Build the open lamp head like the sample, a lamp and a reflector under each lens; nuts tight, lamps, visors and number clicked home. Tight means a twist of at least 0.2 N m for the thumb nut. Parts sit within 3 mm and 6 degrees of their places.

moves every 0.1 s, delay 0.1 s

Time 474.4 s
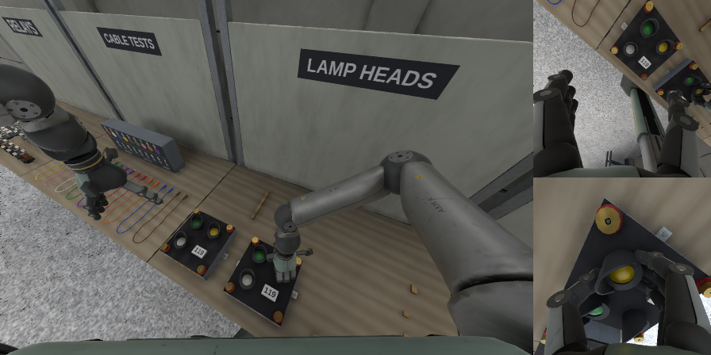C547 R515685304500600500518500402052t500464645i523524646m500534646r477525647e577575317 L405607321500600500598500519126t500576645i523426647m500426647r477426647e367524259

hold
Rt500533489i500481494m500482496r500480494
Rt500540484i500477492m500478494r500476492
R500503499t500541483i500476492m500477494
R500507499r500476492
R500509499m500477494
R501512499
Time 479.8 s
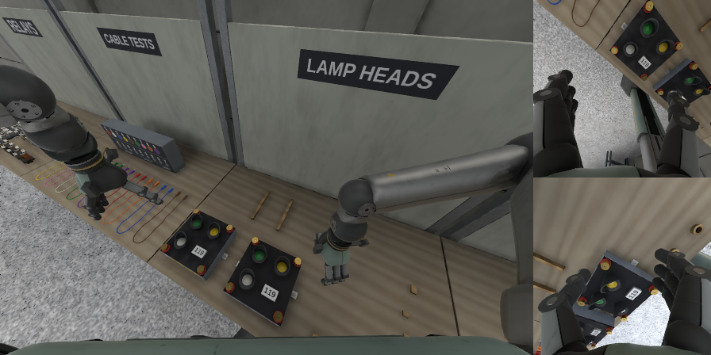C547 R547655299500600500518500402091t500445645i523552647m500554647r477553647e613553302 L405608321500600500598500519126t500576645i523426647m500426647r477426647e367524259

hold
hold
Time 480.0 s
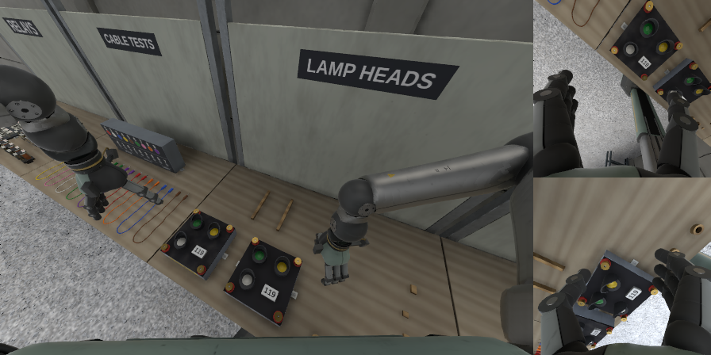C547 R547655299500600500518500402091t500445645i523552647m500554647r477553647e613553302 L405608321500600500598500519126t500576645i523426647m500426647r477426647e367524260

done
